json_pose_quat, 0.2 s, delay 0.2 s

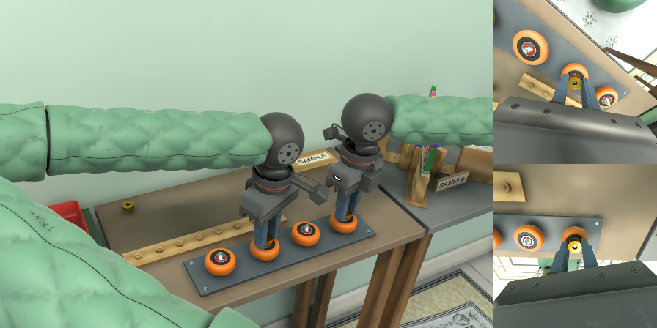R 629 72 52, 0 0 -100, 60 -80 0, 24. L 561 239 52, 0 0 -100, -71 70 0, 24. Camera -78 365 667, 81 -10 -57, -9 -99 6
{"right": {"position": [0.629, 0.072, 0.052], "rotation": [0.001, -0.948, -0.319, 0.001], "gripper": 0.024}, "left": {"position": [0.561, 0.239, 0.052], "rotation": [0.001, 0.387, -0.922, 0.000], "gripper": 0.024}}

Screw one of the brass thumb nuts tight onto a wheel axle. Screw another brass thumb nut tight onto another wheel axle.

{"right": {"position": [0.629, 0.073, 0.053], "rotation": [-0.001, -1.000, 0.000, 0.000], "gripper": 0.010}, "left": {"position": [0.562, 0.239, 0.052], "rotation": [0.002, 0.077, -0.997, 0.004], "gripper": 0.010}}
